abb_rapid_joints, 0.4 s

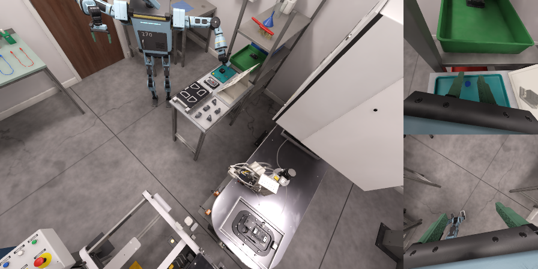R joints 55 109 -21 140 -74 82 41, 279 -394 314, 28 0 -96, -1 -100 0, 110. L joints 50 100 -84 85 55 -67 -51, 136 820 59, -35 62 -70, 87 50 0, 32. Torso joints 504. Base. Camera 1675 254 1337, -45 14 -88, 5 99 14
T_ROB_R: MoveAbsJ [54.8,108.7,-21.4,139.5,-73.8,82.3,41.0], vmax, fine, tool0;
T_ROB_R: g_MoveTo 110.0;
T_ROB_L: MoveAbsJ [50.2,99.5,-84.0,84.8,55.5,-67.2,-51.5], vmax, fine, tool0;
T_ROB_L: g_MoveTo 31.7;
Set_torso [503.9];
Set_base [0.0,0.0,0.0];

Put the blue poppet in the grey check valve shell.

T_ROB_R: MoveAbsJ [55.0,108.8,-21.6,139.5,-73.8,82.1,40.9], vmax, fine, tool0;
T_ROB_L: MoveAbsJ [48.3,95.3,-85.8,80.8,55.0,-64.5,-48.8], vmax, fine, tool0;
Set_base [-0.1,0.1,0.0];
